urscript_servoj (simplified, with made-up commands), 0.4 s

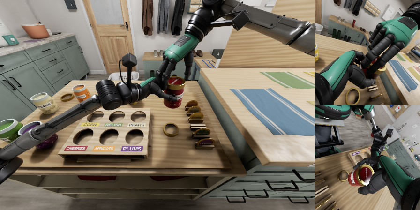R joints 116 32 -86 75 134 -91 -71, 511 -62 252, 3 2 -100, -49 87 0, 82, tips 16 -2 124, 24 95 126, 6 95 125, -10 40 66, -22 39 60. L joints 63 43 -54 123 46 -42 99, 508 -57 205, 0 -92 -40, -100 0 0, 65, tips 15 -9 124, 21 -88 125, 4 -89 125, -13 -87 121, -28 -83 109. Torso joints 183. Base. Head 0 30. Camera 180 0 434, 75 0 -67, 0 -100 0
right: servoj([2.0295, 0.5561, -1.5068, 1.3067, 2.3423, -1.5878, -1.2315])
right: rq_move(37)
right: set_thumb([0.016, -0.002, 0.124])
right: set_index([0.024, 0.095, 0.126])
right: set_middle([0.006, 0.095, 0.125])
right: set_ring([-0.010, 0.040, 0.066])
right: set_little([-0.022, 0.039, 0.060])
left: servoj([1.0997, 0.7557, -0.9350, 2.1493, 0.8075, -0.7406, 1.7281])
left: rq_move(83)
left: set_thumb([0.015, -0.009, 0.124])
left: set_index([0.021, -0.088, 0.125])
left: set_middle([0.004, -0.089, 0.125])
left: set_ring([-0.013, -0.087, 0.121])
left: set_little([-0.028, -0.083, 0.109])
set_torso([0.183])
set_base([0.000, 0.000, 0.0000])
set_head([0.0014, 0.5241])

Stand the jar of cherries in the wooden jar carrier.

right: servoj([1.9999, 0.4304, -1.4726, 1.1456, 2.3403, -1.8039, -1.4859])
right: rq_move(36)
right: set_thumb([0.016, -0.003, 0.124])
right: set_ring([-0.010, 0.040, 0.065])
left: servoj([1.0997, 0.7570, -0.9345, 2.1515, 0.8080, -0.7413, 1.7290])
left: rq_move(122)
left: set_thumb([0.018, -0.053, 0.112])
left: set_index([0.020, -0.063, 0.122])
left: set_middle([0.004, -0.075, 0.123])
left: set_ring([-0.012, -0.080, 0.121])
set_base([0.000, 0.000, 0.0001])
